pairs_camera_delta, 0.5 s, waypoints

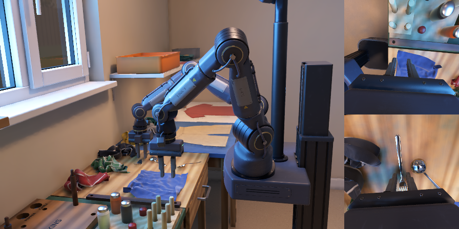R -147 201 1656, 4 97 23, 97 2 -25, 25. L -15 207 1186, 4 97 23, -97 -2 25, 28. Base. Camera 1353, -4 -97 -23

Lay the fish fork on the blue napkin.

R: position x=+0 y=+10 z=+3 rotation rx=-0.4 ry=-0.5 rz=-0.1 | L: position x=+0 y=+0 z=+0 rotation rx=+0.0 ry=-0.2 rz=+0.6 | base forward=+0 left=+0 turn_left=+0.0
